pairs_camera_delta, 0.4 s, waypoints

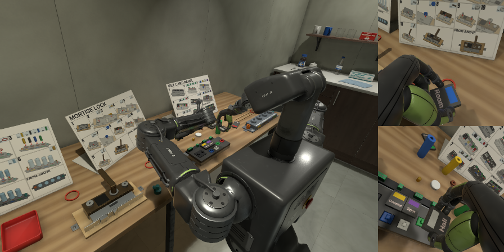R 186 9 1096, -7 87 49, -63 -42 66, 36, tips 15 23 124, 23 73 125, 6 73 125, -10 43 56, -22 42 51. L -52 45 1029, -13 47 87, 99 -3 16, 23, tips 16 -20 124, 15 -72 125, 6 -45 62, -10 -43 56, -22 -42 51. Base. Camera 703, 7 -86 -50

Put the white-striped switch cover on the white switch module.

R: position x=+1 y=+0 z=+0 rotation rx=+0.1 ry=+0.1 rz=+0.1 grip=-15 thumb thumb_x=+2 thumb_y=+19 thumb_z=-5 index index_x=-1 index_y=-10 index_z=-2 middle middle_x=+0 middle_y=-10 middle_z=-3 ring ring_x=+0 ring_y=+0 ring_z=+0 little little_x=+0 little_y=+0 little_z=+0 | L: position x=+1 y=+0 z=+0 grip=-15 thumb thumb_x=+0 thumb_y=-10 thumb_z=-2 index index_x=+2 index_y=+11 index_z=-2 middle middle_x=+0 middle_y=+0 middle_z=+0 ring ring_x=+0 ring_y=+0 ring_z=+0 little little_x=+0 little_y=+0 little_z=+0 | base forward=-31 left=-99 turn_left=+7.4
